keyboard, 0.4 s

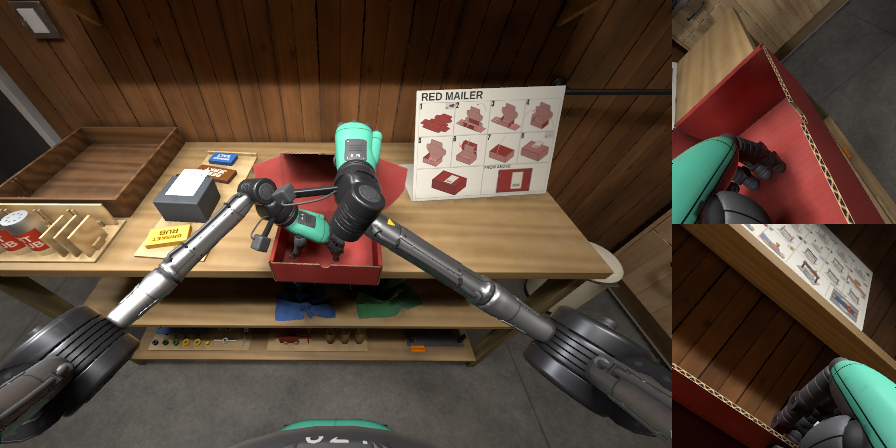R 22 288 464, 3 64 77, 4 -77 64, 0, tips 16 36 124, 22 50 125, 4 50 124, -12 50 122, -27 49 109. L -52 523 384, -4 100 6, -100 -4 -1, 91, tips 15 5 124, 21 -99 125, 4 -102 125, -13 -98 122, -28 -96 107. Base. Head 0 45. Camera 1402, 0 73 68, 100 0 0

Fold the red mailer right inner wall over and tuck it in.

R> z12 thumb 0 -7 0 index 1 11 0 middle 0 10 0 ring 1 7 0 little 0 8 1 L> x42 thumb 1 -30 0 index 0 14 1 middle 0 3 0 ring 0 2 0 little 0 -2 0
